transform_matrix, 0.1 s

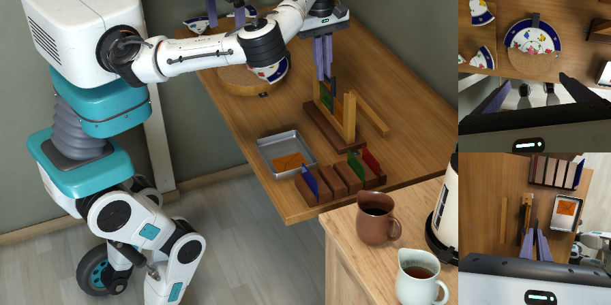R 488 -369 183, -3 -9 -100, -96 28 0, 9. L 435 -21 183, 0 0 -100, 0 -100 0, 128. Base. Camera -470 -1482 1131, 40 67 -63, 82 -57 -9
right matrix: -0.273 -0.961 -0.031 0.488 -0.957 0.275 -0.091 -0.369 0.096 0.005 -0.995 0.183; gripper: 0.009
left matrix: 1.000 0.001 0.001 0.435 0.001 -1.000 0.000 -0.021 0.001 0.000 -1.000 0.183; gripper: 0.128
base: 0.000 0.000 0.000

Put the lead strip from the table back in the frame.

right matrix: -0.273 -0.961 -0.039 0.506 -0.955 0.275 -0.112 -0.401 0.119 0.007 -0.993 0.194; gripper: 0.000
left matrix: 1.000 0.000 0.000 0.434 0.000 -1.000 0.000 -0.022 0.000 0.000 -1.000 0.183
